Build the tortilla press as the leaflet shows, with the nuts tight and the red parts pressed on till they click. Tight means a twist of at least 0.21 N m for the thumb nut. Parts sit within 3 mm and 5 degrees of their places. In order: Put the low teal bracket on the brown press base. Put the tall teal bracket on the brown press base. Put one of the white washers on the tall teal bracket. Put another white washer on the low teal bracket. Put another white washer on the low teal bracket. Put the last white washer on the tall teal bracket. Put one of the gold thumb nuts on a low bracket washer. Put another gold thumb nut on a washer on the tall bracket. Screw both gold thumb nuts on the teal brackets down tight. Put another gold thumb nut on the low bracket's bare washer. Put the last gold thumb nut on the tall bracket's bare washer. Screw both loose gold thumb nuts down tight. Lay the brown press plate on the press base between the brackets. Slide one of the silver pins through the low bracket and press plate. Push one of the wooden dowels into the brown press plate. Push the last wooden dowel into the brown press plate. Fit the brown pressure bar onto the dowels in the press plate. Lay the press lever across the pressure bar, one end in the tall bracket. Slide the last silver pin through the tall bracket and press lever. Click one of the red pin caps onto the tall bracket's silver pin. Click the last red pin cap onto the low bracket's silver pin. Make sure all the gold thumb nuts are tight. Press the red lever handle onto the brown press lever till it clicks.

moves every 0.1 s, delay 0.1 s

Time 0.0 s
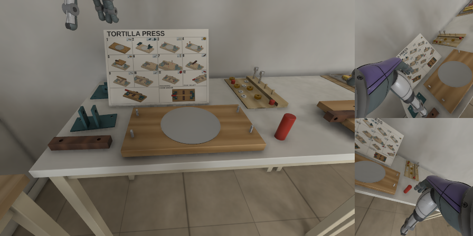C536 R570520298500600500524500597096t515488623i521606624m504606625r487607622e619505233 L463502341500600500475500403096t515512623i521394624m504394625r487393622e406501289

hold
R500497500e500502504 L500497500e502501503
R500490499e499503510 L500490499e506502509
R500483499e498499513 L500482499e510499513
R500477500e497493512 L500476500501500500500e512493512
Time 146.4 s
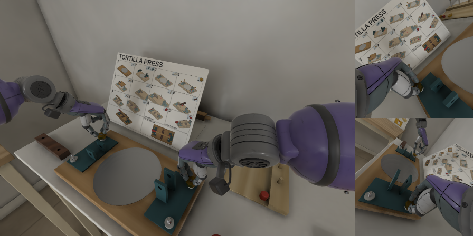C536 R512589314501600500424501566011t515534625i523559625m506560625r490540566e598523272 L434589359499600499439499421011t515467625i523440626m507441626r490460566e387529275

R500508500500528500500 L499507500499525500500m500499500
R500509500499537499500 L499508500499534500500i501499500
R501509500499546499500i501503501 L499508500499543500500i501499500m500498500
R501508500499554500500e470516522 L499508500499550501500
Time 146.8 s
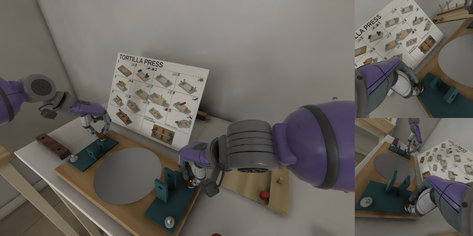C536 R512590314500600500445500584010t515534625i523558625m506560625r490540566e596523275 L434589360500600501421500439011t515467625i523441625m506441625r490460566e389530279

R500507500499560500500e457513527 L499506500499556501500
R500504500499555499500m501501501e454513525 L499504500499552500500m500498500
R500504499500535499500i500504502e469510515 L500503499499533500500
Ri500505502e486505506 L500503499
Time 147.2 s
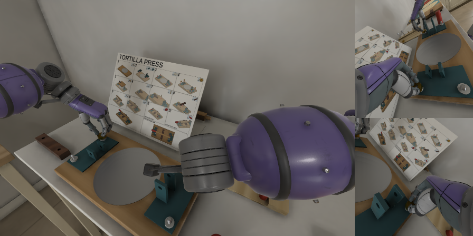C536 R512590314499600500523500597010t515534625i524557624m506559625r490540566e581527284 L434589359501600501400500510011t515467625i524441625m506440625r490460566e402533294

Ri500506502 L499503499499503501500i501498501
Lm500501500
R500504500m500501501
R500503500499497500500i501506502 L500502500500497500500
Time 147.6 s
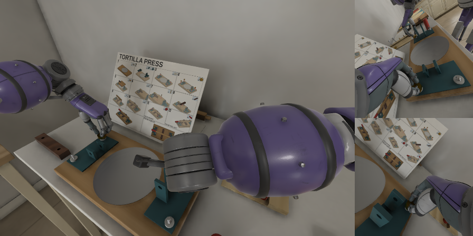C536 R512589314500600501533499594010t515534625i523558625m507559625r490540566e578527285 L434589359500600500402500521012t515467625i524441625m506439625r490460566e405533297

R500501500499477500500m499502501 L500499500500477500500i500497502
R500498500499454500500e539492480 L500496500500457500500
R500497500500445500500 L500496500500449499500i500497501
R500498500501446501500i501504500m500500499e536492475 L500498500500449499500i500500499
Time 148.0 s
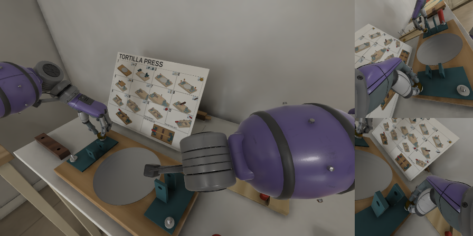C536 R512589314501600499500501600012t515534625i523561626m506561626r490540566e586525281 L434589359499600500401499489012t515467625i524439627m506440625r490460566e397532289

R500500500500452501500i500497499 L500501500500454499500i500502499
R499502500500460501500m500499500e512485489 L501502500501463499500
R499504501500463501500i499496499m500499500 L500504500500466499500
R500503501500478501500 L500504500500480499500
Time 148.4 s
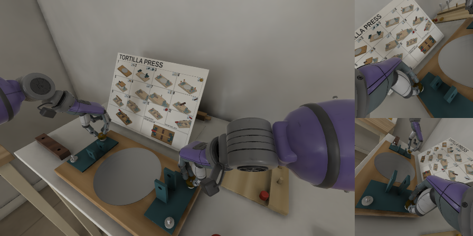C536 R512589313501600499434501575012t515534625i524562626m506560625r490540566e597521273 L434589359499600500430499429012t515467625i524440626m506440625r490460566e388530276

R500505500500507501500e504523499 L500505500500506500500
R499507499500529500500m501502501e503546501 L499506500500527500500
R500508500500541500500e493549506 L499507500499538500500m500499501
R500508500500549500500m501503502 L499507500499545501500
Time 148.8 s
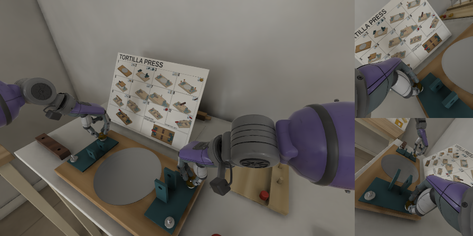C536 R512590314500600500434500575011t515534625i524560625m506558624r490540566e598527273 L434590359500600501429500429011t515467625i524440626m506441624r490460566e388531276

R500507500500554500500 L499506500499550501500t501500500e526505534
R500504500499557500500e457510526 L499503500499554500500e535504541
R500501500500549500500i500499500m500504503e458504523 L500500500499546500500t501499500m500498502
R500498500500507500500 L500497500499507500500
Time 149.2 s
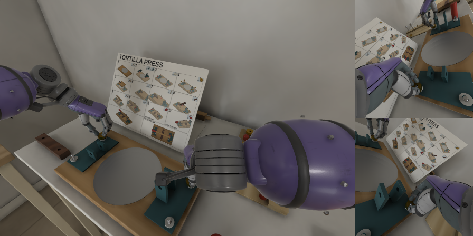C536 R512590314500600500504500600010t515534625i524560625m507558624r490540566e586536281 L434590359500600501400500493011t515466625i524440626m506441625r490460566e398532290

R500496500500464500500m500505503 L500496499500466500500i499500499
R501497498501449500500 L500496498500451500500i499501499
R500498499501447501500i500501500 L501498499500450500500t499501500m500500499
R500500501500452501500m500499499 L501501500500455500500m500501499
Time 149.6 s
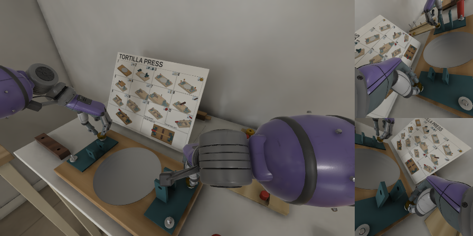C536 R512589314501600499477501597012t515534625i524559625m507562627r490540566e592534277 L433588359499600500406499467011t516466625i523440625m506439626r490460566e393531284

R500503501500456501500m500498498 L500503500500459499500
R500504501500462501500m500498499 L500504500501464499500
R500505500500490501500m500499500e502512497 L500505500500491499500e499497496
R500507499500521500500e497525500 L500506500500520500500e505498508
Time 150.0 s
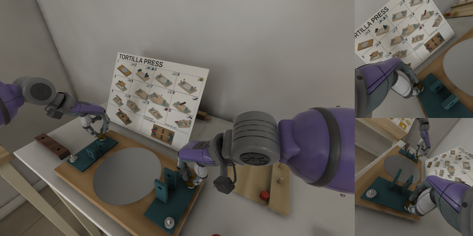C536 R512589314500600500421500561011t515534625i524559625m506560625r490540566e600533271 L434589359500600500443500418011t515467625i523441625m506440625r490460566e387530275

R500509499500538500500 L499508500499536500500i501500501
R500509499499547500500 L499508500499544500500i501499501
R501509500499554500500 L499507500499550500500m500498501
R500506500499557499500e459516525 L499505500499553501500
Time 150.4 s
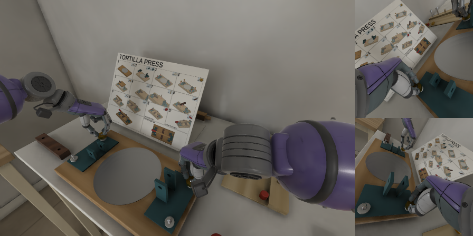C536 R512590314499600501459499591011t515534625i523558625m506560625r490540566e596540274 L434590360500600501413501451010t515467625i523442625m506441625r490460566e390531281

R500502499499556499500t499500500e453508526 L499502500499552501500
R500499499499520500500i501503502e483496510 L500499500499519500500i501498501
R501497499499474500500 L500496499499475500500i501498501
R501497498500451500500i500501500e540487478 L500496498500453501500
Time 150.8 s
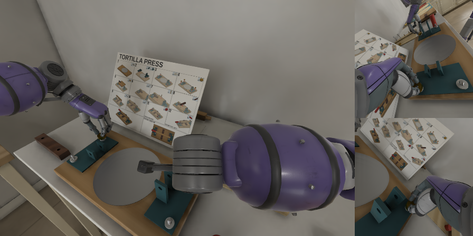C536 R512590314500600500519500598012t515533625i524560626m506559625r490540566e583542281 L434589359500600500400500507011t515467625i524441625m506440625r490460566e401532292

R500497499501447500500i499499499 L501497499500451500500i500499500
R500499501500450501500 L500500500500453499500i499501500m500501500
R500502501500455501500e520485486 L500503501501457499500
R500504500500459501500e509471495 L501504500501462499500
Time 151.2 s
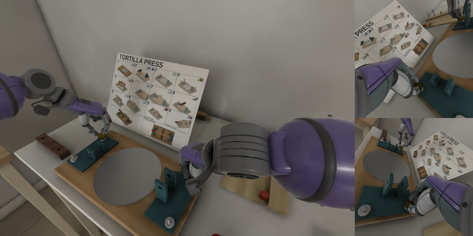C536 R512589314501600499447501585012t515533625i523560626m506560625r490540566e598538273 L433589359499600499420499440012t515467625i524439626m506440626r490460566e389530278

R500504500500480501500e504484498 L501504500500482499500i500500499
R500507500500514500500i501500500e499513500 L499506500499512500500
R500509499500534500500m500501500 L499508500499532501500
R500509500500546500500 L499508500499543501500m500499500
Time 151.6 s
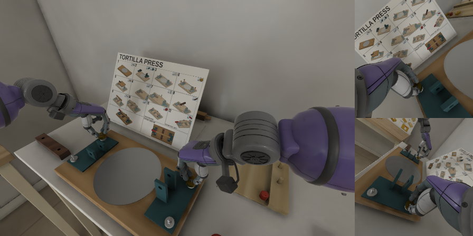C536 R512590314500600500428500569011t515533625i523559625m506559625r490540566e600532272 L434590359500600500436500423011t515467625i523440625m506441625r490460566e387530276

R501509500499553500500t501500500 L499508500499549500500m500498500
R501507500499559500500e460516526 L499506500499555500500
R502503500499560499500i500503502e453511527 L499502500499556500500
R502500500499531499500t501500500i500504502e474499515 L500499499499528500500i501500501
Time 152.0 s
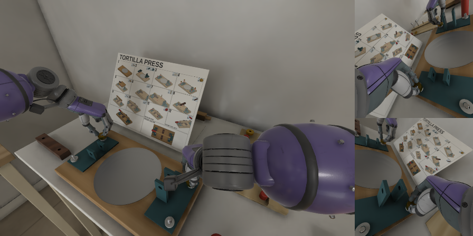C536 R511590314499600501493499600011t514534625i524557624m507561625r490540566e589539279 L434590360500600501402500483012t515467625i523440625m506440625r490460566e396533288

R502498499499482499500i500501500m499497501 L501496499499483501500
R502497497499454500500e539487479 L500495498500456501500
R501497498500447501500i500499499 L501496499500450500500
R500499500501449501500 L500500500500452500500
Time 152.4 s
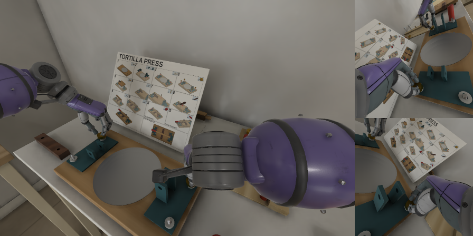C536 R512589314501600499477501597012t516534625i524560625m506560626r490540566e594535276 L434588359499600500406499467012t515467625i524440626m506440625r490460566e391532282

R499502501501455501500m500500499e518484486 L500503501500458499500i499500500
R499503500500458501500e508467494 L500504500501461499500
R500504500500472501500 L501504499501474499500
R501506500500504500500 L500505500500504499500
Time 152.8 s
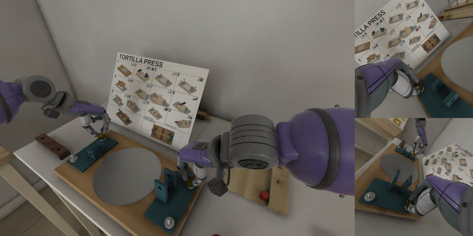C536 R512589314501600500426501567011t516534625i524560625m506559625r490540566e599528272 L434589359499600500437499422012t515467625i524440626m506440625r490460566e387531275

R500508500499530500500 L499507501499528500500e507500512
R500509500499543500500i500501501 L499508500499539501500i501500500
R501509501500551500500 L499508499499546501500
R502508501500556499500m500500501e467517523 L500507499499552501500
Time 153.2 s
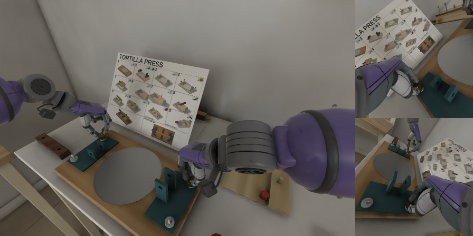C536 R511590314500600500448500585010t515534624i524557624m506560624r490540566e597529274 L434589360500600501419500441012t515467625i523440625m506440625r490460566e389531279

R503504501499559499500i500505502e457513526 L500504499499556501500
R503501500499545499500i501506503e462508520 L500500499498542500500
R502499500500502500500i501507503m500500502 L500498499498501500500
R501497500500462500500i501507502 L500496499499464501500
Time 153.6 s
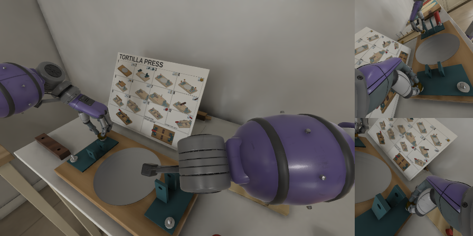C536 R512589314500600500521500598010t515534625i523557625m506560625r490540566e582533283 L434589359500600500400500508011t515467625i524441625m506440625r490460566e402533293

R501498499500448500500m500500501e541490475 L501496498500451500500i500499500
R500499499500448500500i500503500m500500499 L501498500501451500500
R499501501501452501500i500498499e524486482 L500501501501455500500
R499503500500457501500i500497499e512474490 L500503500500460499500
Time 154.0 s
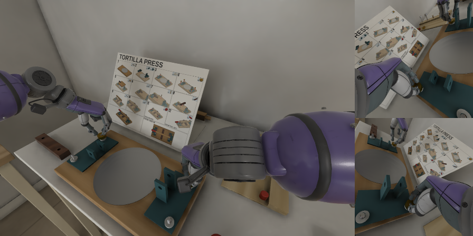C536 R512589314501600499457501590013t515534625i524563627m506560626r490540566e596530275 L434589359498600500414498449012t515467625i524440625m506440625r490460566e390531280

R500503500500462501500i500497499e500463497 L501504500500465499500
R500504501500488501500e495476501 L500504500500489499500
R500506501500518500500e497501503 L499505500500516499500
R500508500500532500500i499498500m500503502e495514506 L499507500500530500500
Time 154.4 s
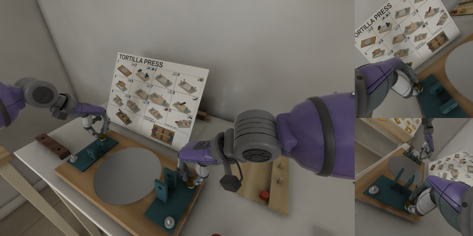C536 R512590314500600500422500562011t515533625i524561626m506558624r490540566e597518273 L434590359500600500442500419012t515467625i524440625m506440625r490460566e387530275

R500508500500540500500e489518511 L500508500499537501500
R501508500499548500500e478519518 L500508499499545501500e520503528
R502507500499555500500i500500499e467517523 L500507499498551501500
R502506500500559500500e456515526 L500505498498554501500
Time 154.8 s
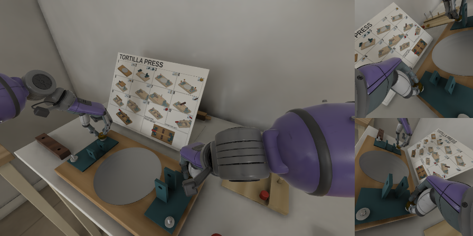C536 R511590314500600500467500594010t514534624i523558625m507560624r490540566e592523277 L434590360500600501409501459012t515467625i523440625m506440625r490460566e392531283

R502504499500550500500t502500500i500502500m500502503e459513521 L500502498499547500500
R502504498500528499500 L500501499499526500500i500502500
Rm499500502 L501502499499508500500m501498502
R501504498t499500500m499499500 L501502499
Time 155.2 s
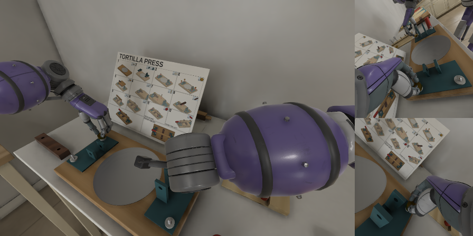C536 R512589314500600501532499595012t516534624i523560625m507562627r490540566e578526285 L434589359500600500402500520011t515466624i524439626m506441624r490460566e405532296

Rm499498499 Lt500499500
R500502500499492500500m500497499 L500501500500492500500m500497502
R500499499499469500500t498500500i501500501 L500498500500471501500
R500496499500450501500t497500500m500498499e542490477 L500495500499453501500m500496502
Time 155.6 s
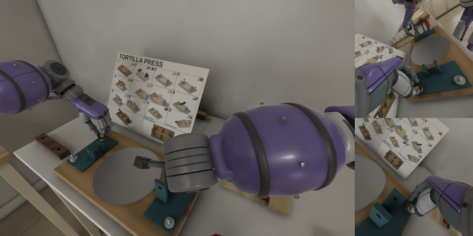C536 R512590314501600499523500597012t517534624i523560625m506561627r490540566e583526283 L434589359500600500401500510010t515466625i524441625m507441625r490460566e400532291

R498497499500446501500t498500500m500497498e541490475 L500496499500449499500
R497498499500448501500 L500499499501451499500m500500499
R499501500500454501500t501500500m500500499e521489483 L499502500500457499500t500501500m500502499
R500502500500461501500e508483491 L501502500500464499500
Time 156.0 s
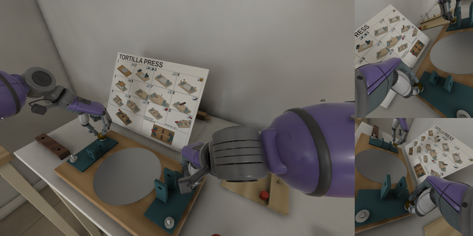C536 R512589314501600499448501585010t514534624i524560626m506559625r490540566e596521274 L434589359499600500419499441011t515466625i524441626m507439626r490460566e389530278

R500504500500464501500i499500499 L501503500501467499500
R499505500500486501500e502506499 L500505500501487499500
R499507499500515500500e503529501 L499505500500514500500i500499500
R500509499499532499500i500501500e500546503 L499507500499530500500
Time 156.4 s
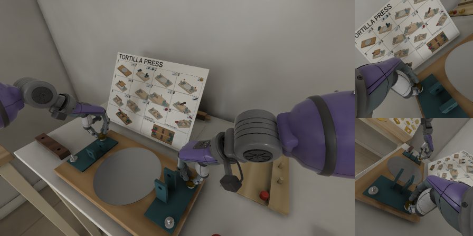C536 R512589314500600500421500562010t515534624i523559625m506560625r490540566e597518273 L434589359500600501442500418011t515467625i524441625m507440625r490460566e387530274

R501509500499541500500i501502501m501500501e492544507 L499508500499538500500
R502509500499549500500 L500508499499545501500
R502507501499555500500i501505502 L500507499498550501500
R502504501499559499500e455510527 L500504498498555501500
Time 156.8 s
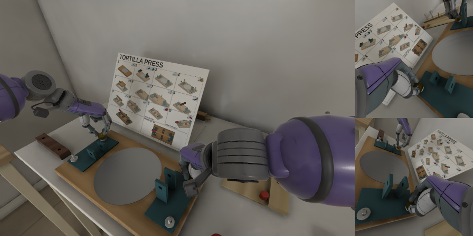C536 R511590314499600500477499597009t515534624i523556624m507560624r490540566e590535279 L434590360500600501405500468011t515467625i524439625m506441625r490460566e395532287

R502501500499541499500i501506502e466500519 L500499498499539500500m500497501
R503499499500497499500i500502501m499499502 L501496499499497500500
R502497498500461500500i500499500 L501495499499462501500i500502500m500496501
R501497498500448500500 L501496498500450500500m500499501
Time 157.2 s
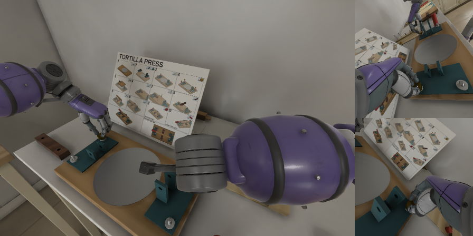C536 R512590314500600500512500599012t516533624i524562626m507559625r490540566e584534281 L434590359500600500400500500012t515467624i524439626m506440625r490460566e400533291

R500499500500448500500i500498499 L501498499501451499500
R500501502500452501500m500501499 L500502501500455499500m500501500
R500503501500456501500m500501499 L500503501500459499500
R500504500500466501500 L501504500500468499500i500499500
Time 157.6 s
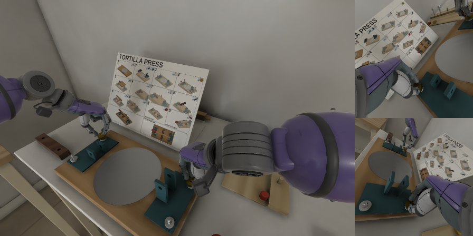C536 R512589314501600499441501581010t515534624i524560625m506558626r490540566e598532273 L434589359499600499424499435012t515467624i524441626m506439626r490460566e388531277

R499506500500496501500m500502500e503516497 L500505499500496499500
R499508499500526500500i500501501e495527502 L499507500500524500500i500499500
R500509499499541500500 L499508500499538501500e511502518
R501509500499548500500 L500508499499545501500e517503525
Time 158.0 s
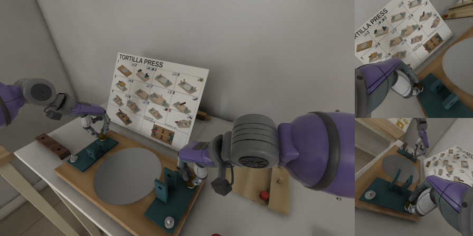C536 R512590314500600501433500574010t515534624i524557624m506560625r490540566e599535272 L434590359500600501431501428011t515467624i523440625m506440625r490460566e387531276

R502509501499554499500i500505502 L500508499499551500500e525506533
R502506501499558499500i500507502 L500505499498554500500e535507541
R503502501499553499500e457511523 L500500499498549501500e537505539
R503500500500511499500i501508502m499498501 L501497499499510500500
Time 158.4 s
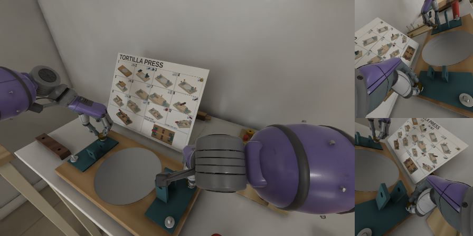C536 R511590314499600500503500600010t515534624i523556624m507562624r490540566e587541280 L434590360500600501400500492011t515467624i524439626m506442624r490460566e398533290

R502498500500468500500i501508502e528488486 L501495499499469500500
R502497499500449500500i502509503m500500502 L500495498500452500500i500501500m500498501
R500498499500447500500i501505502m500500501 L500497499500450500500
R499500501500451501500i500497499e526490481 L500501501500454500500
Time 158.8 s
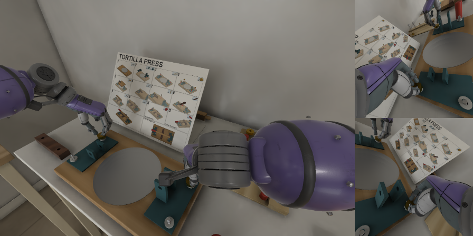C536 R512589314501600499479501598013t515534624i524564626m506560626r490540566e592538277 L434588359499600500405499469012t515467624i524440626m506440626r490460566e393532284

R500503501500456501500m500500499e516486488 L501503501501459499500m500501500
R500504501500461501500i500496498e509483494 L501504500501464499500
R500505500500487501500 L500505499500487499500
R500507500500519500500i500498500m501503501 L499506500500517500500i500499500
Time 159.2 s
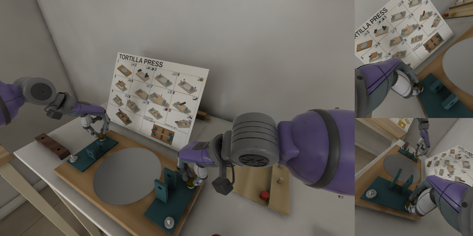C536 R512590314501600500422501563010t515534624i524561626m506557624r490540566e600532271 L434589359499600500441500419011t515467624i524441625m506440626r490460566e387530275

R500508500500537500500m501504501 L499508500499534500500
R500509500500546500500m501503502 L499508500498543500500m500499500
R501509500499553500500 L500508499498550500500e524504533
R502506501499557500500m500502503 L500506499499553501500
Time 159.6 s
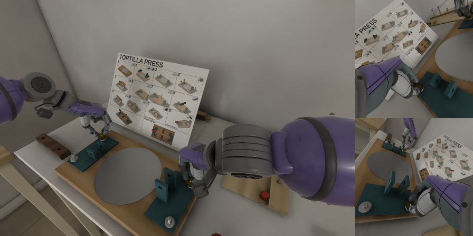C536 R511590314500600501457499590010t513534624i524559625m507560624r490540566e596535275 L434590360500600501414500449011t515467624i523440625m506441625r490460566e390532281

R502503500499559500500t503499501e453515525 L500502498499555501500m500498500
R502500499500526499500t503499501i500502501m499501503 L500498498499524500500
R502499498500479499500t501500500i500501500 L501496499499479500500
R502498498500452500500 L500495499500454501500i500501500m500498501
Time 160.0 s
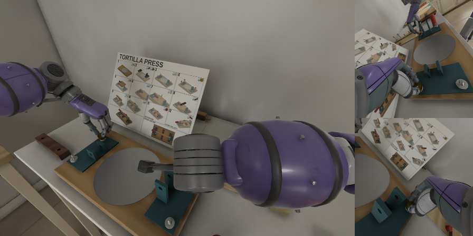C536 R512589314500600500520500598012t516533625i524559626m507561625r490540566e583539282 L434590359500600500400500508012t515466624i524440626m506441624r490460566e401533292

R501499498500447500500m499500501 L501496499500450500500m500500501
R500500500500450500500t499500500 L500500500500453499500m500501500
R500502501500454501500 L500503501500458499500
R500504501500457501500m500501500e510481493 L500504500500461499500
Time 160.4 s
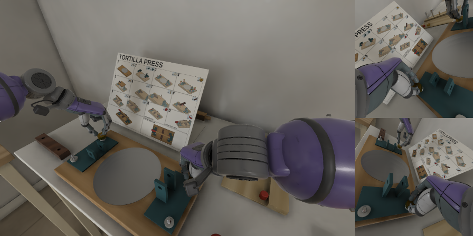C536 R512589313501600500449501586011t516534624i524560625m506560626r490540566e597536273 L434589359499600499418499442012t515467624i524440626m506439626r490460566e389531279

R500505501500477501500e503477499 L501504499e495496492
R500507500500511500500m501503501e497493503 L500505500500509500500
R500510499499533500500m501503501e492510506 L499508501500531500500i500499500
R500510500499543500500m501503501e486518511 L499509500499540500500
